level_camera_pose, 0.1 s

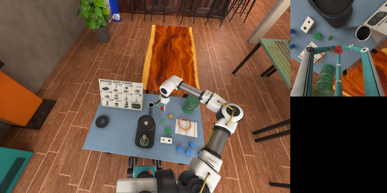R 136 900 446, 0 100 0, -11 0 99, 24, tips 0 -18 198, 15 10 199, -16 9 199. Base. Camera 1114, 0 85 53, 100 0 0
R534725361500600500489500599024t500500500i500500500m500500500 B500500500

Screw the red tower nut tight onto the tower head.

R529720357500600499468501595009t500514496i481489493m519489493
